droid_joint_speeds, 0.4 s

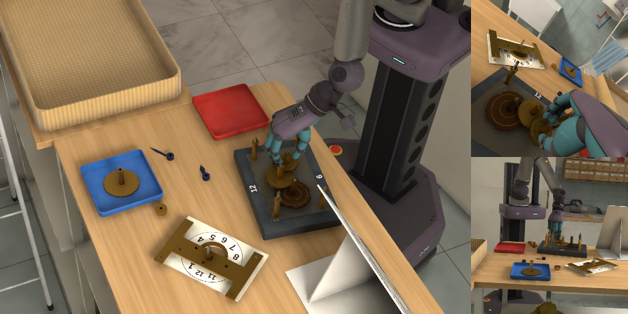R joints -1 36 21 112 -85 38 118, 540 83 82, 0 0 -100, 87 -49 0, 24, tips 15 27 124, 23 66 125, 7 67 125, -10 40 66, -21 39 59. Torso joints 694. Camera 1488 802 1363, -50 -46 -74, -71 70 4

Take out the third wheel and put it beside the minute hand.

[0.00, 0.00, 0.00, 0.00, 0.00, 0.00, 0.00, 0.83, 0.000, 0.010, 0.000, 0.000, -0.008, 0.000, 0.000, -0.010, 0.000, 0.000, 0.000, 0.000, 0.000, 0.000, 0.000, 0.000]
